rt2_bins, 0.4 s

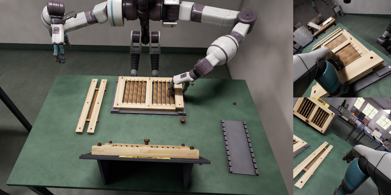R 501 -459 279, 0 0 -100, 100 0 0, 119, tips 21 -14 152, 30 130 154, 6 130 155. L 580 250 55, 1 0 -100, -1 100 0, 44, tips 21 -25 153, 34 -89 154, 9 -89 154. Base. Camera 1493 80 1055, -64 -3 -76, -4 100 0

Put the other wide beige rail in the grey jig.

0 128 128 128 128 128 128 0 128 128 128 128 128 128 128 128 128 130 130 124 125 125 128 192 128 128 128 128 128 128 128 128 128 128 128 128
